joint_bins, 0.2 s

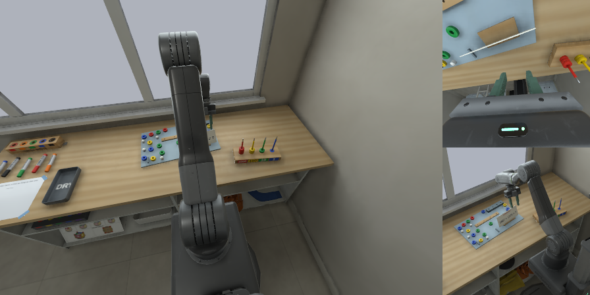R joints 1 54 66 2 85 5, 572 -68 168, -42 4 -91, -11 -99 1, 42. Torso joints 485. Base. Head -11 49. Camera -91 -16 764, 64 -13 -76, -20 -98 0

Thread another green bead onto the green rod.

113 134 116 134 133 141 97 128 128 128 128 128 128
